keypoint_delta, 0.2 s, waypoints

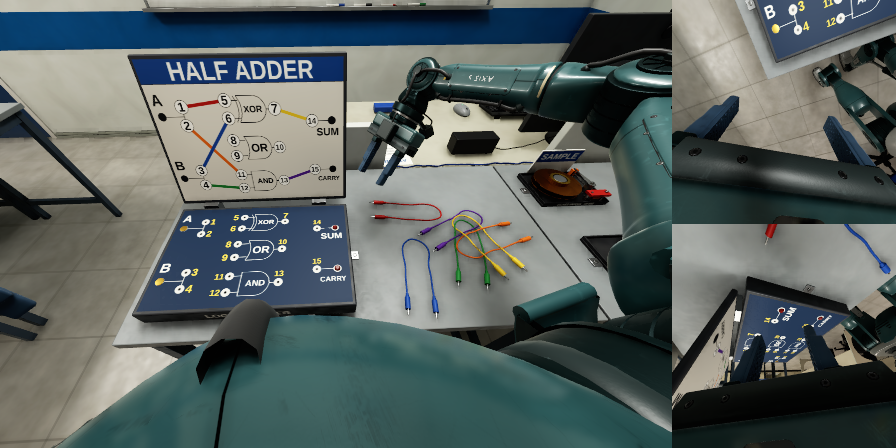R 85 355 453, -45 83 -33, 61 1 -80, 50. L -402 260 132, 1 100 1, 87 0 -50, 110. Base. Head -17 50. Camera 534, 0 76 64, 100 0 0

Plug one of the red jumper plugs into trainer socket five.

R546527523480486521456486507 L501500501499500499499500499 B500500500 E501500
